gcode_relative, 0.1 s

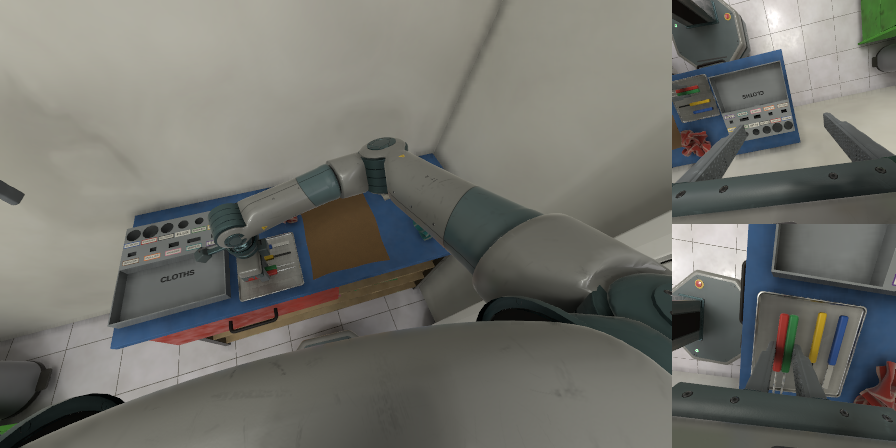R 405 140 828, 1 0 -100, 100 7 1, 27. L 484 544 1169, 0 0 -100, 0 100 0, 128. Base. Head -12 58. Camera 122 -10 1487, 51 -11 -85, -21 -98 0

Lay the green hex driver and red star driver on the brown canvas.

T1 G91 G1 X3.8 Y-12.6 Z4.0 A0.0 B0.0 C0.0 S21.4
